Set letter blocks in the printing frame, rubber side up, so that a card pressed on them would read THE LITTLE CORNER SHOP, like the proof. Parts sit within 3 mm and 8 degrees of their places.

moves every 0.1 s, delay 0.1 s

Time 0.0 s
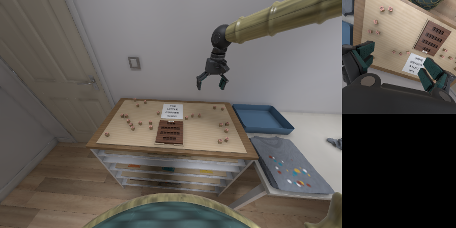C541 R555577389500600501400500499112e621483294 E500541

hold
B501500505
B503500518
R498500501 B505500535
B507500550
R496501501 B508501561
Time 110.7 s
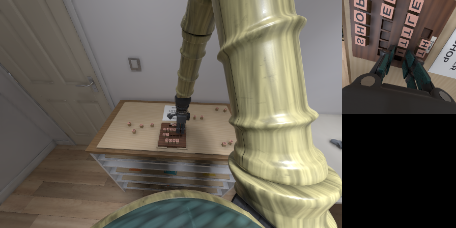C541 R518643372500600500506500600030e525475325 E478541

R500497499
R502486501500499500500
R505476504500496500500
R514477509500490500500
R525486515500483500500
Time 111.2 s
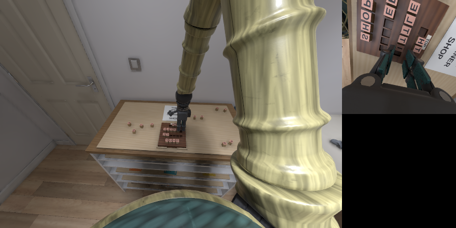C541 R519636374500600500501500600030e527472321 E478541

R538495525500475500500
R547499532500469500500e557506519
R551500532500467500500
R552500533500466500500
R550500532500466500500
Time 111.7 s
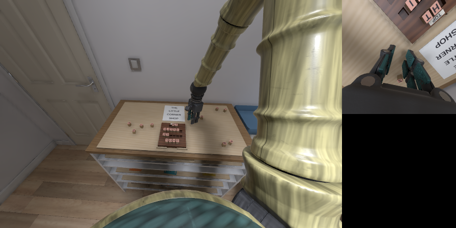C541 R542634388499600500452500588030e552473327 E478541

R550500533501465500500
R550500533501466500500e563519508
R551500533501466500500e564523506
R551500533501466499500e562526504
R550501533501466499500e558529502
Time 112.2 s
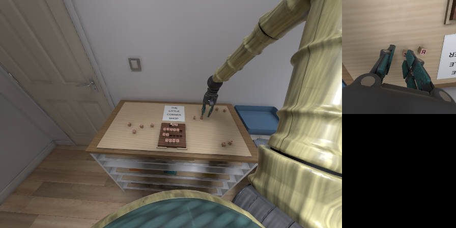C541 R569634406499600500409499541030e587483332 E478541

R549500533501466500500
R549499533500466500500
R550499533500466500500
R549501532501466500500e545537500
R543503528501470500500e537535501
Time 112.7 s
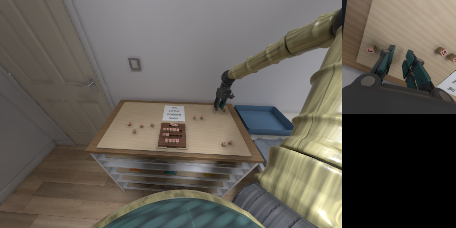C541 R596634424499600499402499479030e617500333 E478541

R536506524501475499500e527532503
R525512517501482499500e516526506
R514516510501489500500
R504510504501495500500
R499502501
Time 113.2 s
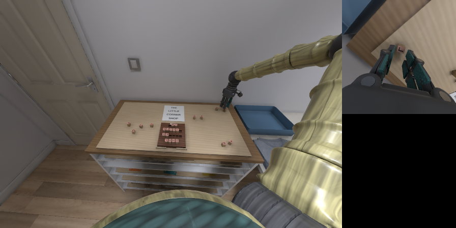C542 R611640433499600499416499446030e630516334 E478541

hold
hold
hold
hold
R497499499
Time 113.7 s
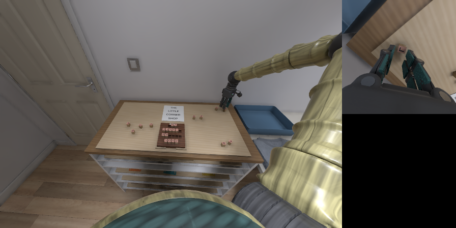C542 R609640433500600500416500446030e628516334 E478541

R497499499
hold
hold
hold
R501508500500499500500
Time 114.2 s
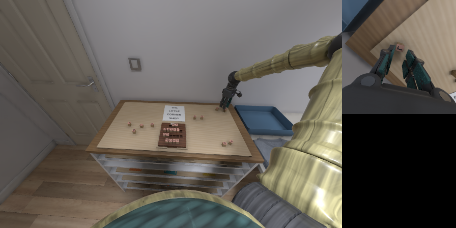C541 R610639434500600500416500446030e631516335 E478541

R499511498
R498510497
R498505498
hold
hold
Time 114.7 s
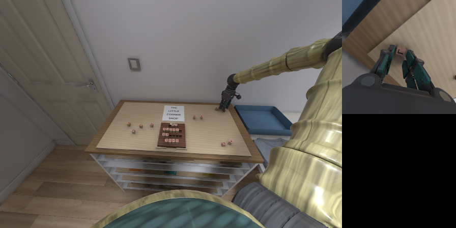C541 R610644433500600500416500445030e629518336 E478541

hold
hold
hold
hold
R501501500
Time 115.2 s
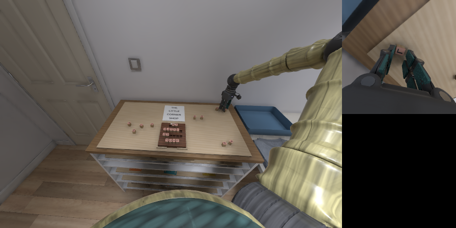C541 R610644434500600500416500445030e630518337 E478541

R502500500
R502500500
hold
hold
R500500499500500500470
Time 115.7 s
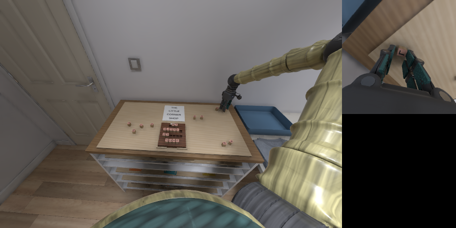C541 R611644434500600500416500445030e631519337 E478541

R500500499
hold
hold
R498496499
R497484498500502500500
